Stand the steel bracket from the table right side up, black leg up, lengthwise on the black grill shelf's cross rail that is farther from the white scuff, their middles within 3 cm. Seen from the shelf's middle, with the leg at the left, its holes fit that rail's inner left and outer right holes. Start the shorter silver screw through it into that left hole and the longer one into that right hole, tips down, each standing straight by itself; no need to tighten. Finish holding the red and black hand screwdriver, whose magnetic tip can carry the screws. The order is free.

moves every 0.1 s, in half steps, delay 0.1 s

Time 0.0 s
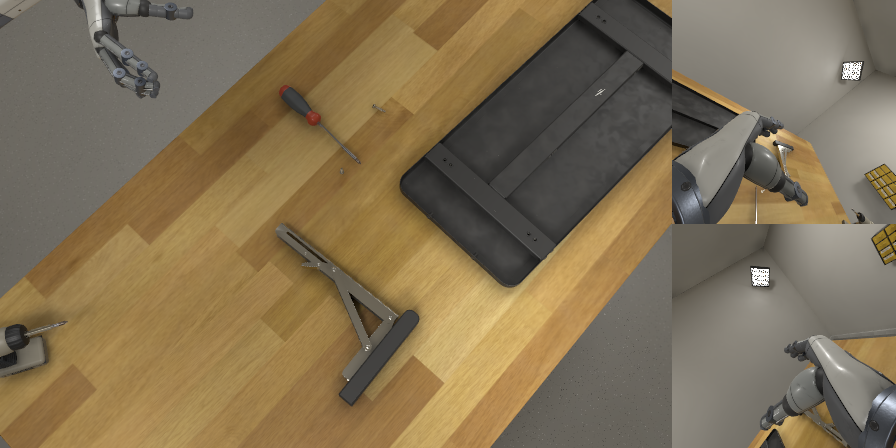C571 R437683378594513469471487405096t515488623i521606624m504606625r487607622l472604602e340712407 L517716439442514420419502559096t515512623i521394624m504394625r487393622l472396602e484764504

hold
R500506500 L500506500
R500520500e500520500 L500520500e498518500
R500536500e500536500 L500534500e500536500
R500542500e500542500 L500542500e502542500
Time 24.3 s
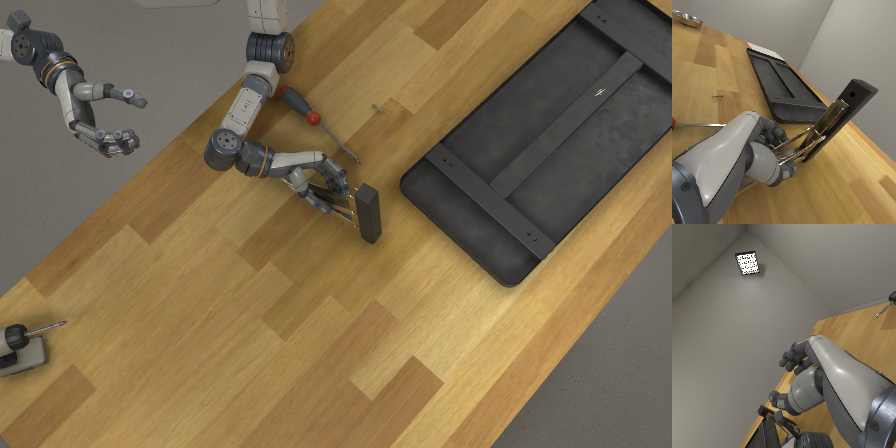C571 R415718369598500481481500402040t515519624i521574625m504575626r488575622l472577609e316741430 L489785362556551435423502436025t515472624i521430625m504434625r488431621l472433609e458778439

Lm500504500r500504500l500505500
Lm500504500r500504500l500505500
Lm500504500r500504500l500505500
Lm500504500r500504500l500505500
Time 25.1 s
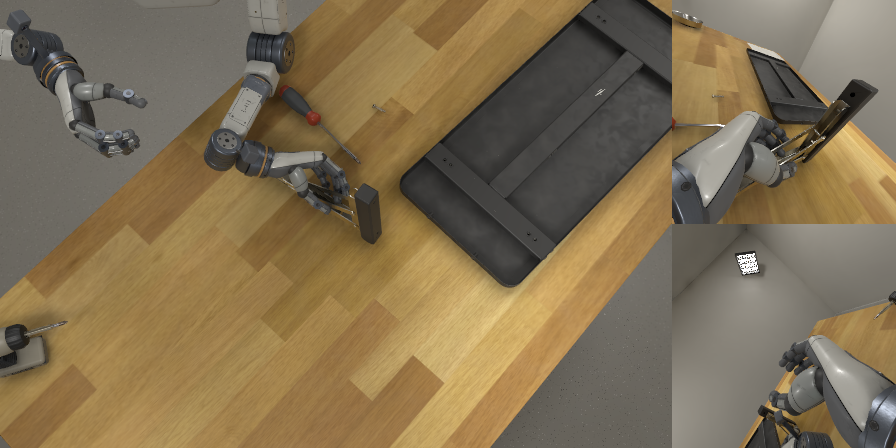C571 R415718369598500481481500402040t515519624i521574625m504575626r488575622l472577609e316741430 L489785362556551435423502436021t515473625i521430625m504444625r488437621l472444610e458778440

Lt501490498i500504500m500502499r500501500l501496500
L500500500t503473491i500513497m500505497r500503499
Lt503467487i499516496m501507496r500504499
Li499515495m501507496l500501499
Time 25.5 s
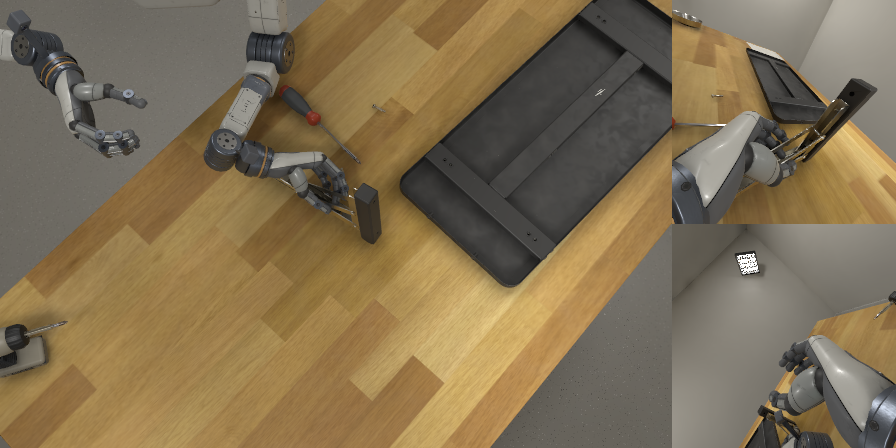C571 R415718369598500481481500402040t515519624i521574625m504575626r488575622l472577609e316741430 L489785362556551435423502436015t516469624i521432625m504447625r488437621l473441609e458778439

Lt502471488i500517495m501507497r500505498l500502499
Li500518495m500508497r500506498
Ll500501500
Lt502471487i500516495m500506497r501505499
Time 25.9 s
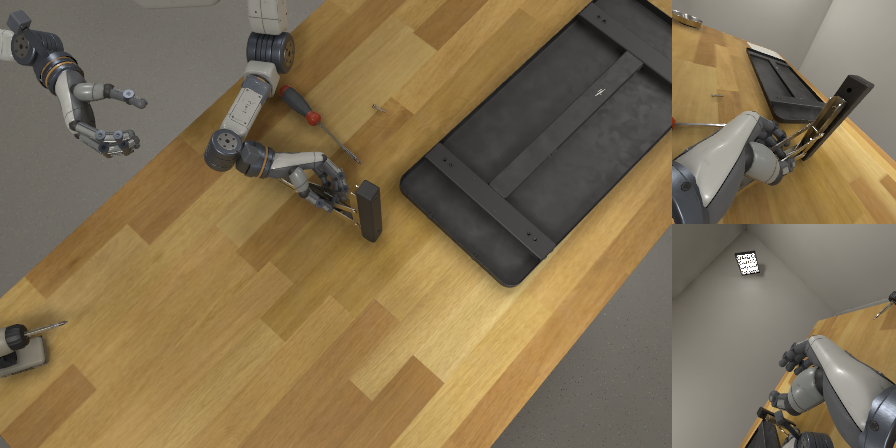C571 R415718369598500481481500402040t515519624i521574625m504575626r488575622l472577609e316741430 L489786362556552435423502436010t516467624i520433625m505450624r487437621l473442609e458778440

hold
hold
L498492500t502469486i500516494
Lt503465483i500519493m500506497r500506498l500501500
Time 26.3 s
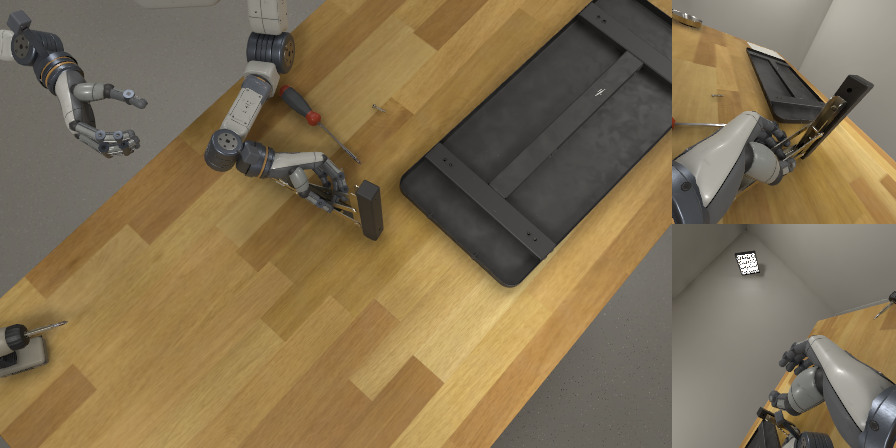C571 R415718369598500481481500402040t515519624i521574625m504575626r488575622l472577609e316741430 L489786362556552435423502436010t516467624i521433625m504450624r488437621l473442609e458778440

Lt503462480i500521492m500507496
Lt504461479
Lm501506497l500502500
L500492500t503462480m501505498
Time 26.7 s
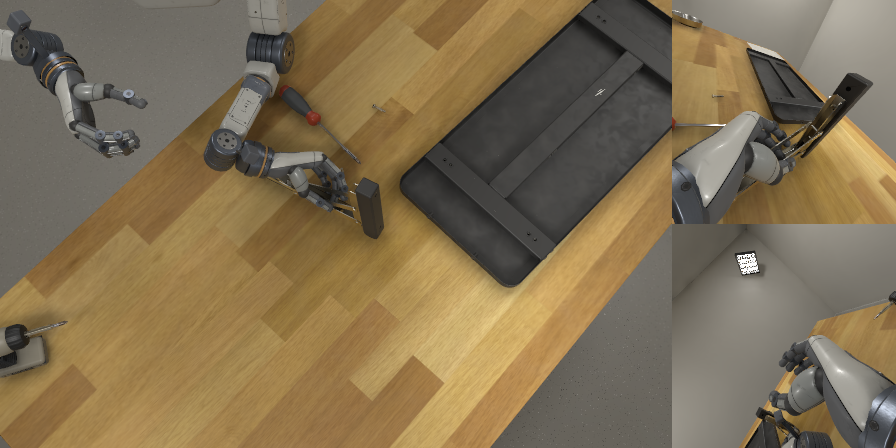C571 R415718369598500481481500402040t515519624i521574625m504575626r488575622l472577609e316741430 L489785362556552435423502436008t516466623i521434625m504451623r487437621l473442609e458778439

L500474502
L504456501
L518452499497502496500
L536456498497506496500t501464481r501508498l501500499
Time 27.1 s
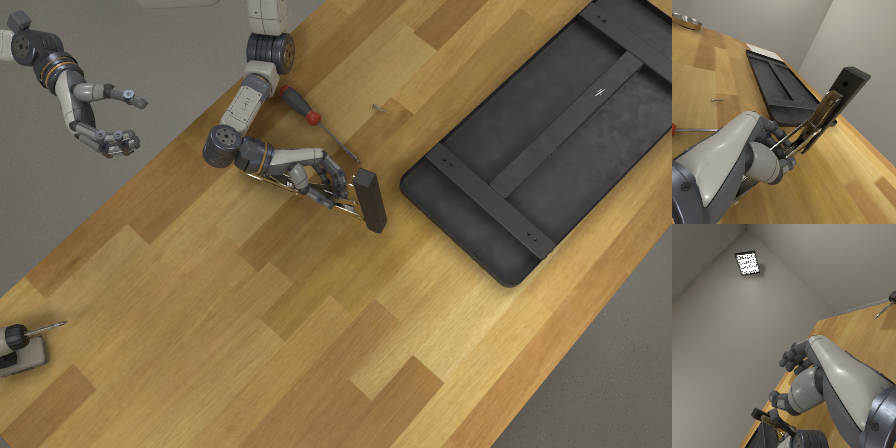C571 R415718369598500481481500402040t515519624i521574625m504575626r488575622l472577609e316741430 L489780362556552435423502436006t517464623i521435624m504451623r487436621l472443609e459778438

L560468496497510496500
L580480493497512494500e559502515
L588486492497510494500t500467482i499518494r501510496e563498516
L590488491497508496500e557494513
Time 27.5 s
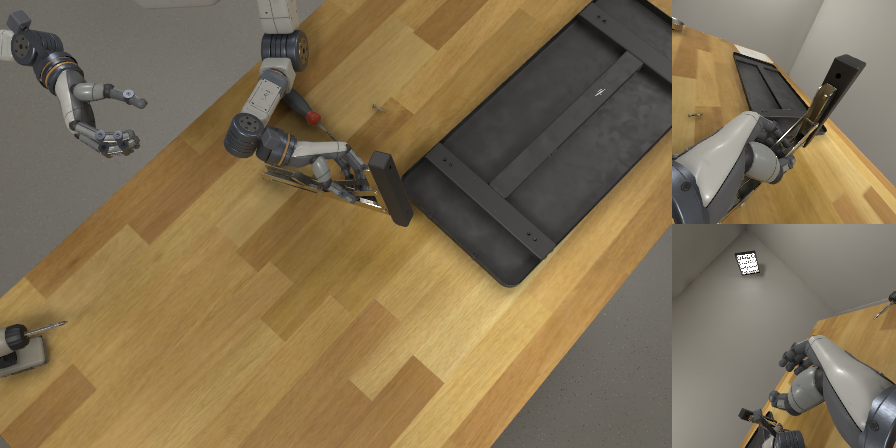C571 R415718369598500481481500402040t515519624i521574625m504575626r488575622l472577609e316741430 L502774361552549430419502441004t518463623i521436624m504451623r487435622l473443608e468778440

L592492491498506498500e552492510
L594494491500504498500
L594496491500504498500
L596496490498504498500t499467482r501509497l499500500
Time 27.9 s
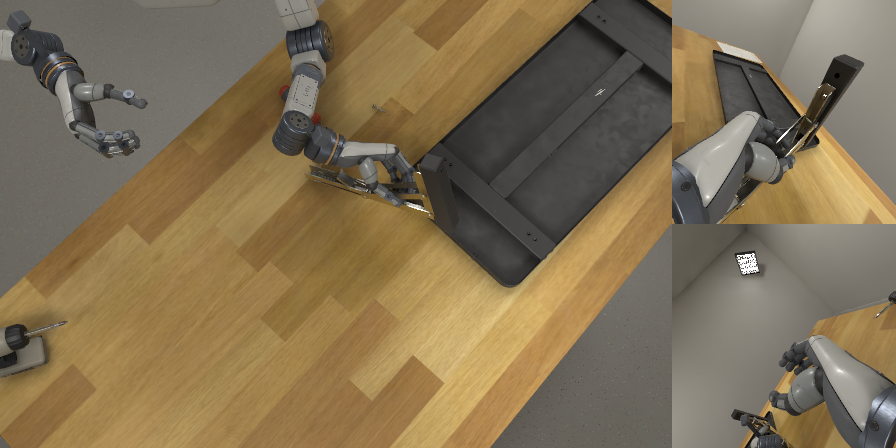C571 R415718369598500481481500402040t515519624i521574625m504575626r488575622l472577609e316741430 L522773358550547427416503445004t518462622i520436624m504451623r487435621l473443608e479776442

L596496490
L596496492500502498500e546474498
L594496491500504498500
L596496490498504498500t499468483
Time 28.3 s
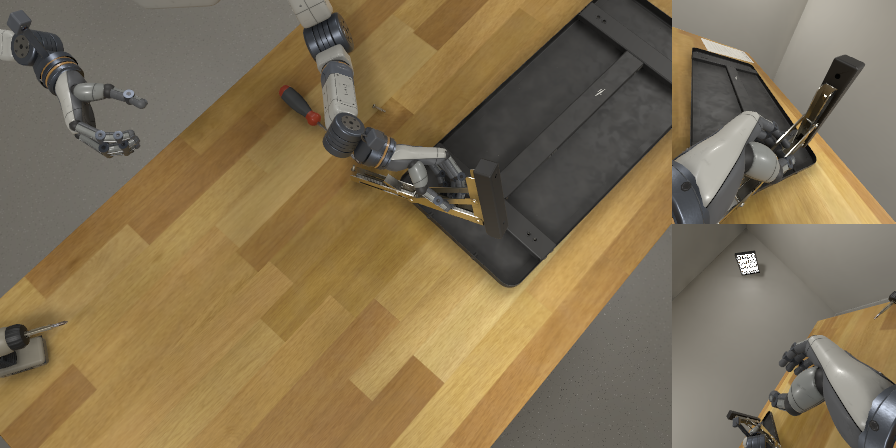C571 R415718369598500481481500402040t515519624i521574625m504575626r488575622l472577609e316741430 L543773356548546425415503448004t517462622i520436624m504451624r487434621l472443608e489771442

L598498492498502498500
L598496492499502496500
L596496490499504496500
L590496491t497468482i501519493
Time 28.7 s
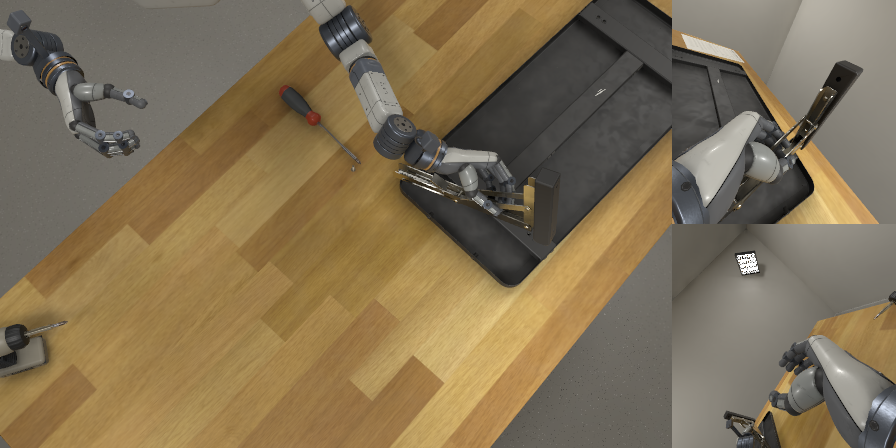C571 R415718369598500481481500402040t515519624i521574625m504575626r488575622l472577609e316741430 L565773353546546424414503450004t518462622i519435624m504451623r487434621l472443608e496764439

L556496495498502498500
L516496499
hold
hold
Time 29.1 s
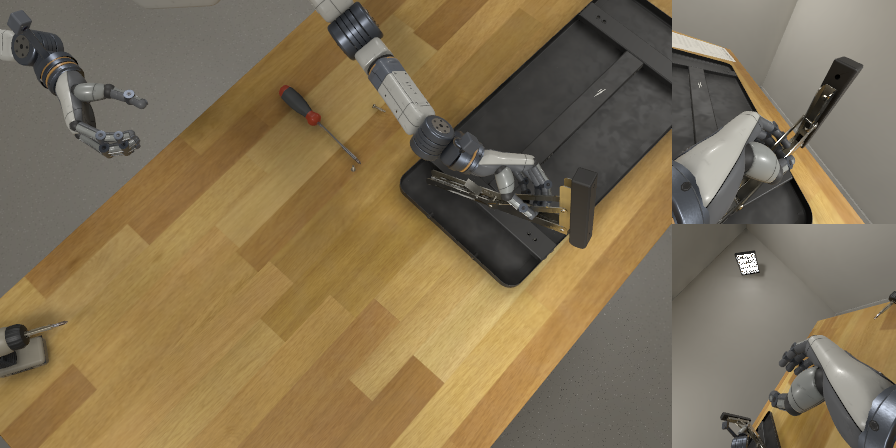C571 R415718369598500481481500402040t515519624i521574625m504575626r488575622l472577609e316741430 L577772352545545423413503451004t517463622i520436624m504451623r487435620l472443608e500757435

L500496500509502505500
L500492500516502514500
L502490502517504517500
L500492500517504517500t497467483i500516495
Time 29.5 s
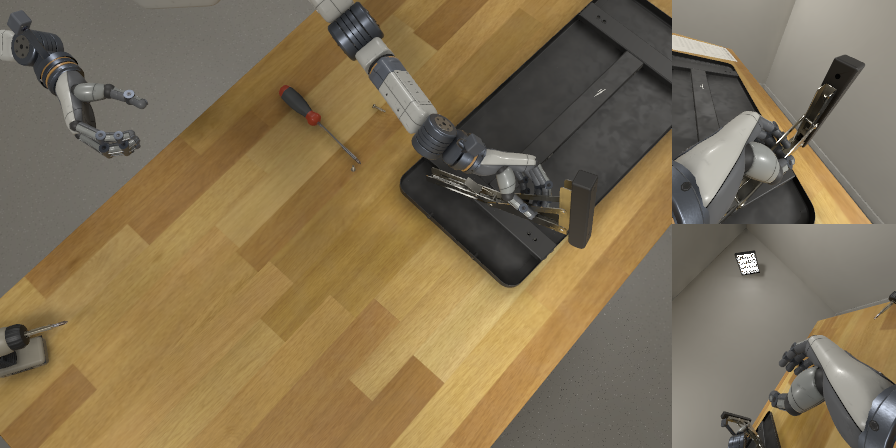C571 R415718369598500481481500402040t515519624i521574625m504575626r488575622l472577609e316741430 L577772352542552425413501452004t516463622i520437623m504451624r487434621l472443608e500755433

L500494498516508514500
L501498496514512512500
L503504495510516511500
L501506494507522507500
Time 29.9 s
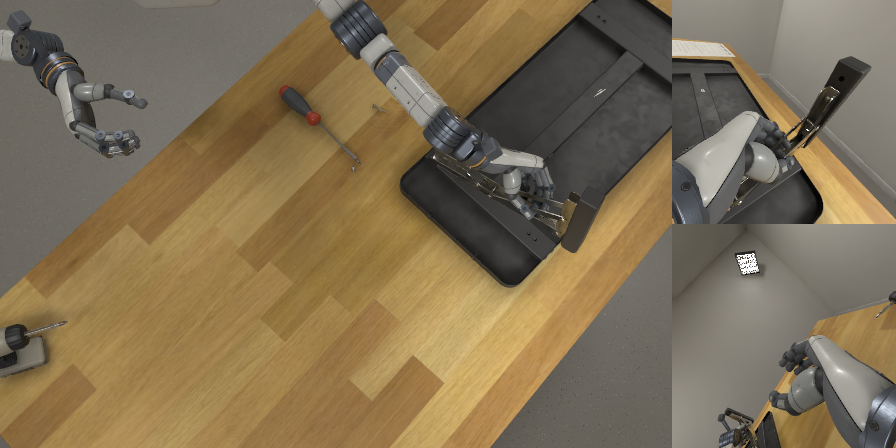C571 R415718369598500481481500402040t515519624i521574625m504575626r488575622l472577609e316741430 L577773351529566431409495458004t515463622i521437624m504451624r487434621l472442609e502748430

L501510492505524505500
L503510491505524505500r502511496l501502500
L501506496
L500498500500504500500
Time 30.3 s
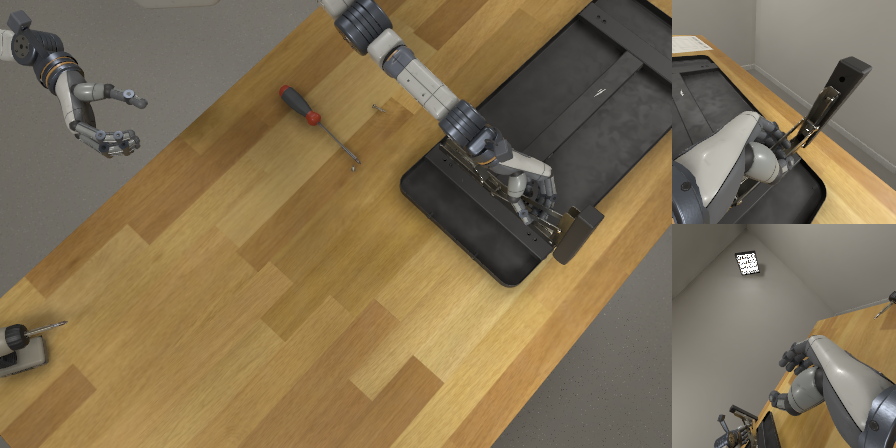C571 R415718369598500481481500402040t515519624i521574625m504575626r488575622l472577609e316741430 L577776350514570430404492473004t515463622i521437624m504451624r487433621l472442609e504745430

hold
Lt499467483m500505498l501503499
hold
hold
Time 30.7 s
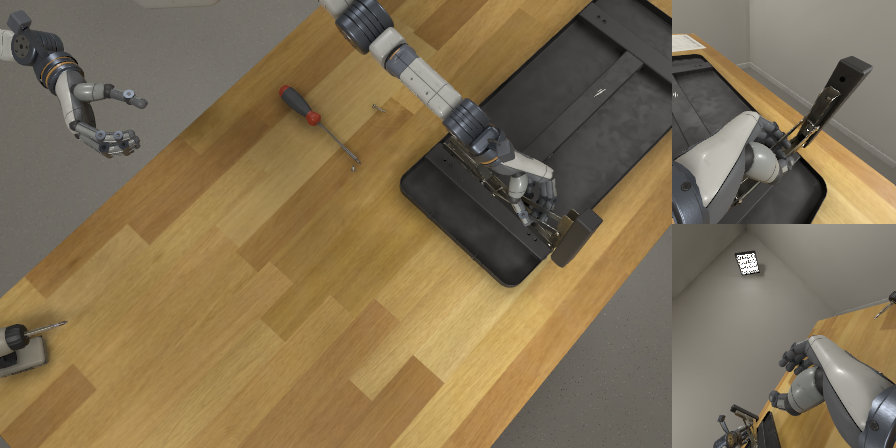C571 R415718369598500481481500402040t515519624i521574625m504575626r488575622l472577609e316741430 L577777349513570430404492474004t515463623i521438624m504451624r488433621l472442609e504745430

L498498500
hold
hold
hold
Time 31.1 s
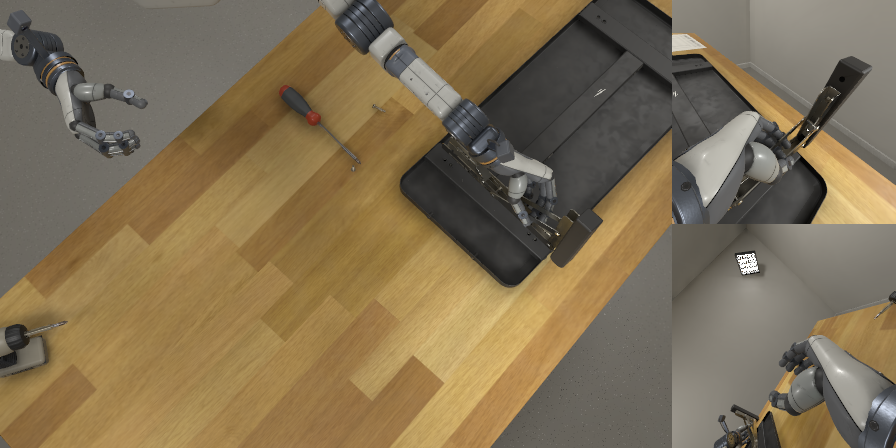C571 R415718369598500481481500402040t515519624i521574625m504575626r488575622l472577609e316741430 L577777349513570430404492474004t515463623i521438624m504451624r488433621l472442609e504745430

L500498500500496502500
L500500498503494506500
L498498498503492508500
L498498498501492508500
